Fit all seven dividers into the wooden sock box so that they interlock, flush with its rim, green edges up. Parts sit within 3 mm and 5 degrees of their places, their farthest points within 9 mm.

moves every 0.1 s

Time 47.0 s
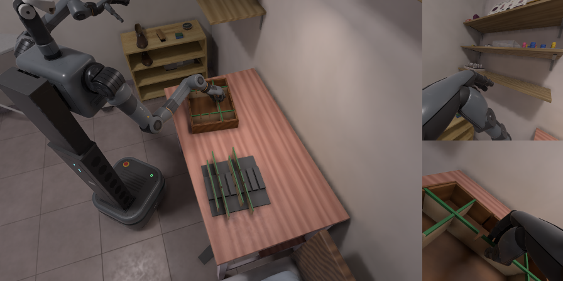C555 R498778525508600503597491523013t516532624i525562625m506562624r487541561e418740444 L376675584584554505482537409096t517513622i529394623m506393625r482393621e251696549

R502476494r500499505e506498493
R503476486r500500503
R506485472500499500500r500500502
R510494459
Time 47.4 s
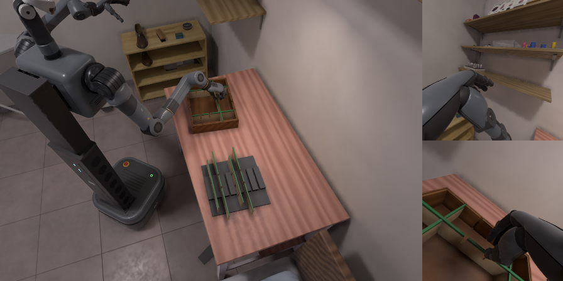C555 R499770519509600503597491523013t516532624i525561625m506562624r487540566e419740439 L376675584584554505482537409096t517513622i529394623m506393625r482393621e251696549

R512498451499499500500
R512499449
R511500449500499501500
R512499449
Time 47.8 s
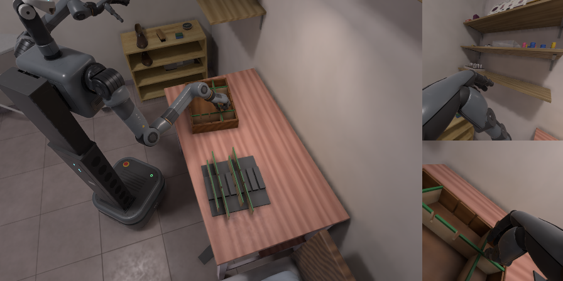C555 R505769496508600503597492525013t516532624i525561625m506562624r487540567e416738424 L376675584584554505482537409096t517513622i529394623m506393625r482393621e251696549

R512499449
R512500449
R512500448500499500500e494487468
R512499448
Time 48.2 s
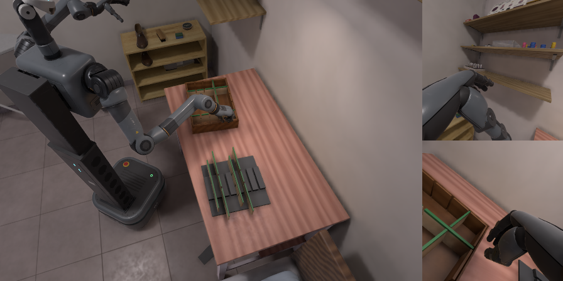C555 R510769473508600503596492526013t516532624i525561625m506562624r487540567e413734410 L376675584584554505482537409096t517513622i529394623m506393625r482393621e251696549

R512499448
R512499448499500501500
R512499448499499501500
R512499449
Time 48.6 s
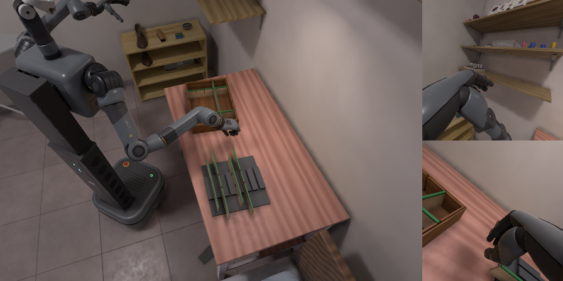C555 R516769450507600502596493527013t516532624i525561625m506562624r487540567e411727399 L376675584584554505482537409096t517513622i529394623m506393625r482393621e251696549

R512499449
R512499448
R512499448500499500500
R512499448
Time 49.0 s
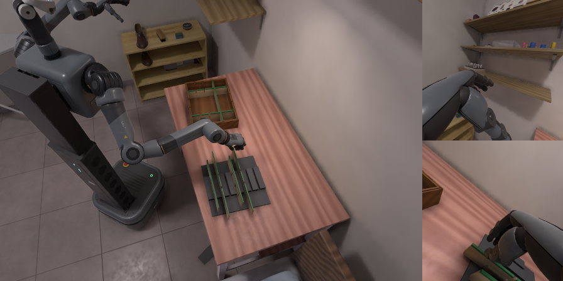C555 R521769427507600502596493528013t516532624i525561625m506562624r487540567e410720390 L376675584584554505482537409096t517513622i529394623m506393625r482393621e251696549

R512499448
R512499449499500500500
R511500451
R510502456
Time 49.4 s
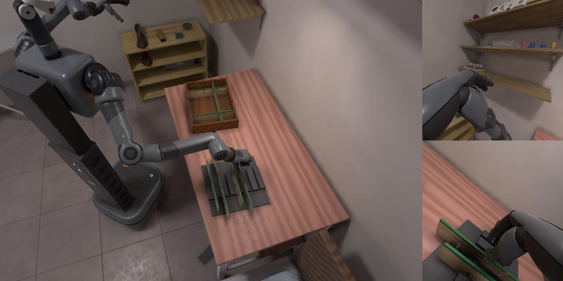C555 R526769405506600502596493529013t516532624i525561625m506562624r487540567e413713385 L376675584584554505482537409096t517513622i529394623m506393625r482393621e251696549

R507507468
R504510480500499500500
R502510491
R501507498
